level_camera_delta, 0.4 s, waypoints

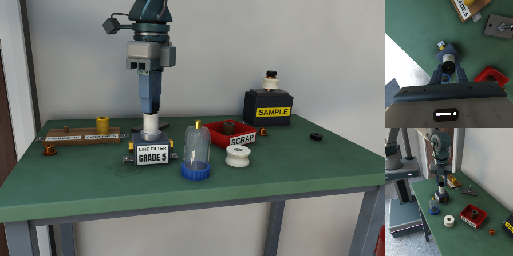R -76 146 577, 0 100 0, 28 0 96, 32. Camera 266, 1 32 95, 100 -5 0

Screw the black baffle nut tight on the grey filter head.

R500499501500611500469
